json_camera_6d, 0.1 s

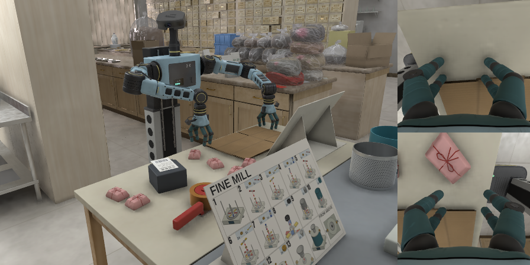R 10 39 1546, 3 94 33, -69 -22 69, 70, tips 19 -43 131, 19 43 131, -19 43 131, -19 -43 131. L 408 -41 1866, 4 95 32, 62 23 -75, 69, tips 19 43 131, 19 -42 131, -19 -43 131, -19 43 131. Base. Camera 1396, -3 -95 -33
{"right": {"position": [0.010, 0.039, 1.546], "rotation": [-0.720, 0.245, -0.649, -0.693, -0.219, 0.687], "gripper": 0.070, "thumb": [0.019, -0.043, 0.131], "index": [0.019, 0.043, 0.131], "middle": [-0.019, 0.043, 0.131], "ring": [-0.019, -0.043, 0.131]}, "left": {"position": [0.408, -0.041, 1.866], "rotation": [0.785, -0.227, 0.576, 0.619, 0.233, -0.751], "gripper": 0.069, "thumb": [0.019, 0.043, 0.131], "index": [0.019, -0.042, 0.131], "middle": [-0.019, -0.043, 0.131], "ring": [-0.019, 0.043, 0.131]}, "base": [0.000, 0.000, 0.000]}

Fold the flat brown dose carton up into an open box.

{"right": {"position": [0.010, 0.039, 1.546], "rotation": [-0.720, 0.245, -0.649, -0.693, -0.217, 0.687], "gripper": 0.069, "thumb": [0.019, -0.043, 0.131], "index": [0.019, 0.042, 0.131], "middle": [-0.019, 0.042, 0.131], "ring": [-0.019, -0.043, 0.131]}, "left": {"position": [0.401, -0.037, 1.861], "rotation": [0.786, -0.224, 0.577, 0.618, 0.235, -0.751], "gripper": 0.070, "thumb": [0.019, 0.044, 0.131], "index": [0.019, -0.043, 0.131], "middle": [-0.019, -0.043, 0.131], "ring": [-0.019, 0.043, 0.131]}, "base": [0.000, 0.000, 0.000]}
